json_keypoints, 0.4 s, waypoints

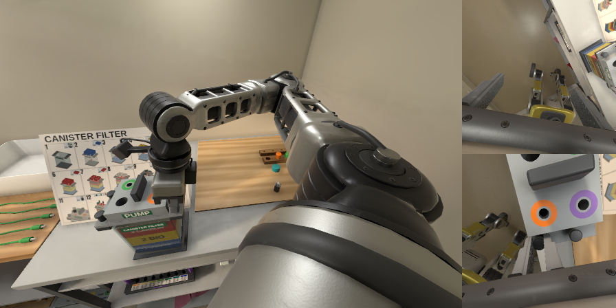R 316 -164 203, 12 11 -99, 72 -70 0, 17. L 361 179 418, 0 0 -100, 0 -100 0, 110. Base. Head -54 38. Camera 89 -69 506, 46 -64 -61, -81 -59 0
{"right": {"points": [302.1, -177.5, 321.1, 302.8, -151.0, 202.7, 329.0, -176.5, 202.8]}, "left": {"points": [360.6, 179.3, 537.8, 360.8, 113.9, 418.0, 360.7, 243.9, 417.6]}, "base": [0.0, 0.0, 0.000], "head": [-0.943, 0.662]}

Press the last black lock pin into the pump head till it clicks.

{"right": {"points": [303.4, -177.9, 306.6, 306.4, -154.5, 188.0, 326.8, -174.5, 188.0]}, "left": {"points": [362.0, 178.8, 537.4, 362.1, 113.5, 417.5, 362.0, 243.5, 417.2]}, "base": [0.1, 0.0, 0.000], "head": [-0.942, 0.662]}
